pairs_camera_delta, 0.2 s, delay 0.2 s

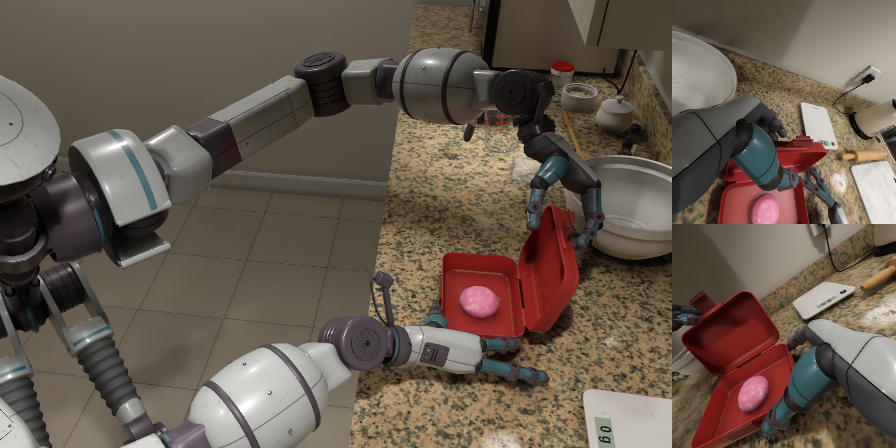R 233 179 1131, 48 -9 87, 83 37 -42, 119, tips 21 -15 151, 30 128 153, 7 189 126. L 368 9 1108, -32 91 -27, -92 -37 -12, 65, tips 21 -16 153, 30 -100 155, 6 -101 154. Camera 857, 0 -80 -61

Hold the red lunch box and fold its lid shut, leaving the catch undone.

R: position x=+0 y=+0 z=+1 rotation rx=+0.0 ry=-0.1 rz=+0.0 thumb thumb_x=+0 thumb_y=+2 thumb_z=+1 index index_x=+0 index_y=-3 index_z=+1 | L: position x=-10 y=-5 z=+1 rotation rx=+0.0 ry=+0.3 rz=-0.4 grip=+1 thumb thumb_x=+0 thumb_y=+0 thumb_z=+0 index index_x=+0 index_y=+0 index_z=-1 middle middle_x=+0 middle_y=+0 middle_z=+0
